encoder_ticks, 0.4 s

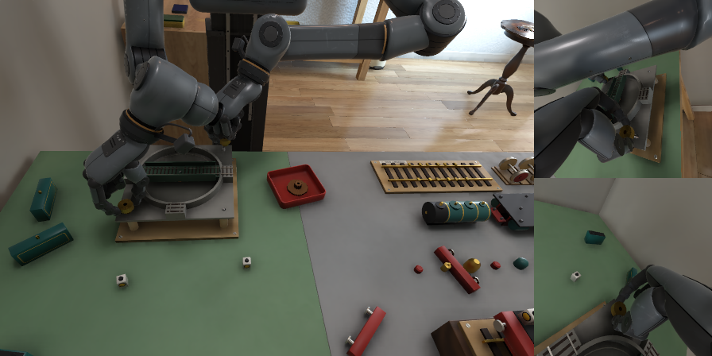R joints 12 9 -18 101 -26 -106 80, 530 -269 80, 0 -1 -100, 36 -93 1, 8, tips 17 30 123, 25 64 124, 6 45 63, -14 43 56. L joints 54 43 -86 130 23 -60 56, 377 -81 98, 1 0 -100, -59 81 0, 8, tips 16 -29 123, 25 -63 125, 6 -45 64, -14 -43 57. Torso joints 687. Base. Camera 903 -113 510, -68 18 -71, 17 98 9
2185,2149,1847,3193,1749,839,2961,8,17,30,123,25,64,124,6,45,63,-14,43,56,2665,2532,1065,3524,2315,1362,2685,8,16,-29,123,25,-63,125,6,-45,64,-14,-43,57,687,0,0,2048

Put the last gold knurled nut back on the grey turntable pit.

2185,2150,1848,3192,1749,840,2961,0,20,45,119,24,50,119,6,45,63,-13,43,56,2656,2527,1058,3520,2289,1362,2690,0,20,-45,118,23,-47,119,6,-45,64,-14,-43,57,687,0,0,2048
